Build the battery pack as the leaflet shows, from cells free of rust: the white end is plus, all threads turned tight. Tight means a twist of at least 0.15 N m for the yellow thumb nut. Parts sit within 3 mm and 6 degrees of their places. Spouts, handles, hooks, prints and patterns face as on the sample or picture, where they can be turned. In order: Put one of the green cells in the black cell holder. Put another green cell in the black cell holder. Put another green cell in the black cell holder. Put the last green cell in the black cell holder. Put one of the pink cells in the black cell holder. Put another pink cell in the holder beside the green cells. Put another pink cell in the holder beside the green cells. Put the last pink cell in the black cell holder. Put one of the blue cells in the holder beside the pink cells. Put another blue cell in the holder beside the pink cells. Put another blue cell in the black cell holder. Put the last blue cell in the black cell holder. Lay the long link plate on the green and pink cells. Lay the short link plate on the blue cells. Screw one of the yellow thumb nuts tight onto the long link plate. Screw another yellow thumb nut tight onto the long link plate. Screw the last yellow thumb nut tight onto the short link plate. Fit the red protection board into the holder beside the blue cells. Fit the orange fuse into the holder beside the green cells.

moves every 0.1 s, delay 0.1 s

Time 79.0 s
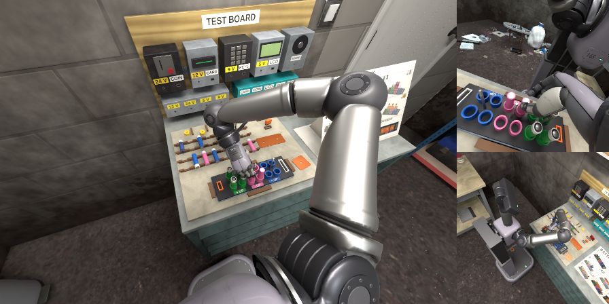C552 R518613316546588508513502401006t513526604i513552605m506536561r492534554e553547310 E475552

R505482515507521512500t500503499i500497499m500500499r500500498
R507489519507522512500t500499500i500501500m500500501r500500501
R507495522508523512500t500499501i500501501r500500501
R508500522508523512500
R508503523508522513500
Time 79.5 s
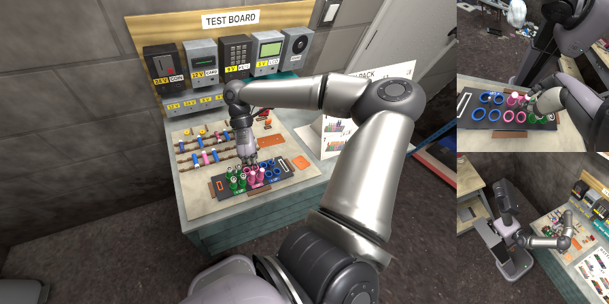C552 R520608323534594505484511402005t513526605i513552605m506536562r492534555e564547305 E475552

R508505522507522513500
R508506522507522513500
R507508521507522512500
R507509521508523512500
R507509521508522512500
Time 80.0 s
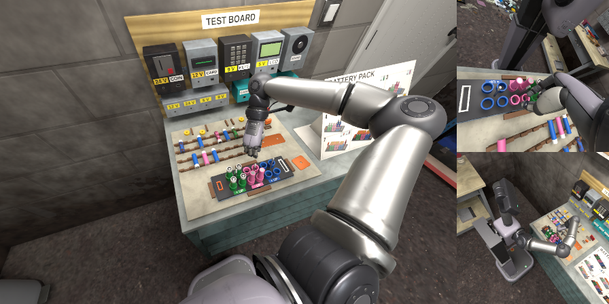C552 R523611331519598506454515412005t513527605i513552606m506536563r492534555e574552301 E475552

R508510521508522513500
R508511520508522513500
R507512520508523513500
R507512519508523513500
R506513519507523513500
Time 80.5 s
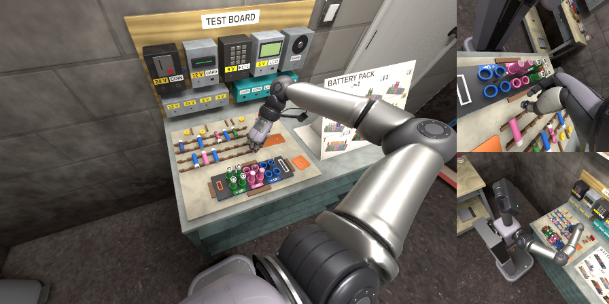C552 R525615340505599513428513432005t513527605i513552606m506536563r492534555e583560296 E475552

R506513518507522512500
R506514517508522512500
R505513514508522512500
R504511510508521512500
R502507506505516509500
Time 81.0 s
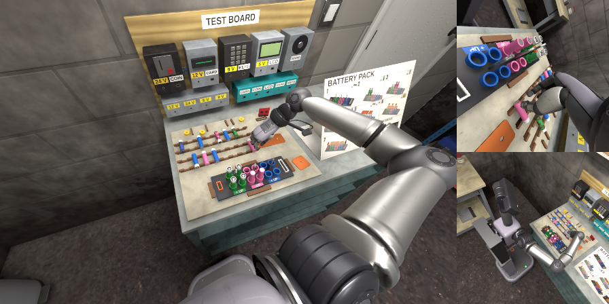C552 R528620347494597523410505457005t513527605i513552606m506536563r492534555e590572290 E475552

hold
hold
hold
hold
hold
R499516499501500500500
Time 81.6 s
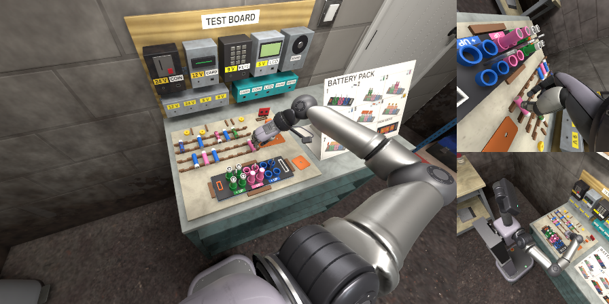C552 R528622348491596527405500467005t513527605i513552606m506536563r492534555e593579285 E475552

R499530499
R498530503501500501500
R497519507
R496508509
R496502508
